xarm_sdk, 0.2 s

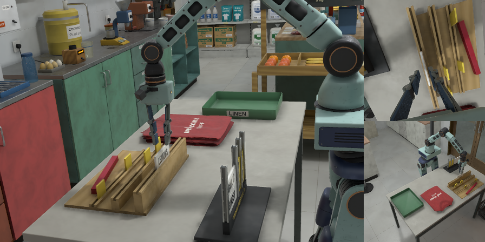R 572 85 980, -1 1 -100, 100 -1 -1, 28. Base. Camera 90 1330 1498, 29 -90 -33, -96 -29 -7
arm.set_servo_cartesian([572.4, 85.2, 980.3, -179.5, -0.8, 89.3])
arm.set_gripper_position(172)
base.move(0.0, 0.0, 0.0)

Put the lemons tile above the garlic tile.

arm.set_servo_cartesian([575.9, 83.0, 974.3, -179.9, -0.7, 88.9])
